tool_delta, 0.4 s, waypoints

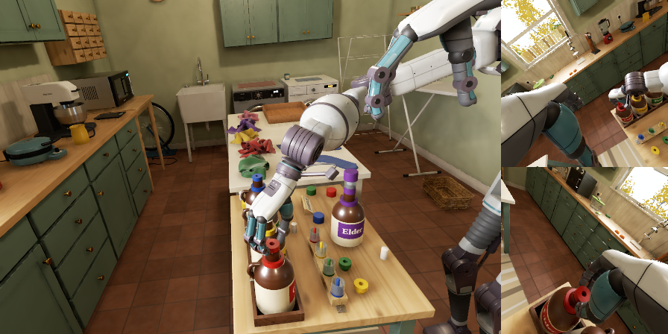R 15 479 579, -2 100 1, -84 -2 -55, 33, tips 22 30 153, 34 85 155, 9 83 155. L 250 114 442, 0 100 0, 100 0 6, 119, tips 22 14 152, 30 -130 154, 6 -130 154. Camera 664, -3 42 91, 100 8 0

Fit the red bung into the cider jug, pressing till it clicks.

R501493480502502500509t500497500i500504500m500506499 L500499500
